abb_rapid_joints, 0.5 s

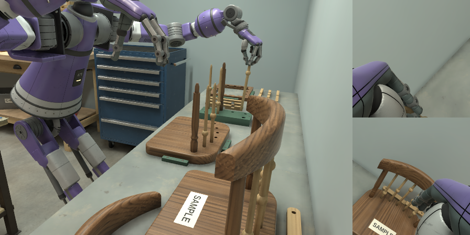R joints 116 75 -57 111 -101 90 -146, 487 -337 368, 0 0 -100, 100 -1 0, 96, tips 15 -12 123, 21 106 124, 4 106 125, -13 107 122. L joints 105 49 -51 64 73 -76 -7, 657 355 277, 0 0 -100, -96 28 0, 0, tips 16 -39 123, 24 -50 125, 6 -56 125, -10 -41 59. Torso joints 417. Base. Camera 761 -858 448, -31 88 -35, 94 34 2
T_ROB_R: MoveAbsJ [116.2,74.6,-56.8,111.4,-100.8,90.0,-145.6], vmax, fine, tool0;
T_ROB_R: g_MoveTo 96.0;
T_ROB_R: Set_thumb [15.0,-12.0,123.1];
T_ROB_R: Set_index [21.1,105.6,124.2];
T_ROB_R: Set_middle [4.0,106.3,125.3];
T_ROB_R: Set_ring [-12.5,106.7,121.6];
T_ROB_L: MoveAbsJ [105.3,48.7,-51.2,64.4,73.1,-75.8,-7.1], vmax, fine, tool0;
T_ROB_L: g_MoveTo 0.0;
T_ROB_L: Set_thumb [15.9,-38.5,123.5];
T_ROB_L: Set_index [23.5,-49.8,125.4];
T_ROB_L: Set_middle [5.8,-55.8,125.2];
T_ROB_L: Set_ring [-10.3,-41.5,58.6];
Set_torso [417.0];
Set_base [0.0,0.0,0.0];

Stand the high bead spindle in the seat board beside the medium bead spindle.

T_ROB_R: MoveAbsJ [116.3,74.6,-56.7,111.3,-100.7,90.1,-145.7], vmax, fine, tool0;
T_ROB_L: MoveAbsJ [104.3,47.4,-54.5,81.5,68.8,-77.6,11.5], vmax, fine, tool0;
T_ROB_L: Set_thumb [14.7,-43.1,122.9];
T_ROB_L: Set_index [23.1,-48.7,124.9];
T_ROB_L: Set_middle [6.0,-52.3,123.5];
T_ROB_L: Set_ring [-10.4,-41.1,58.8];
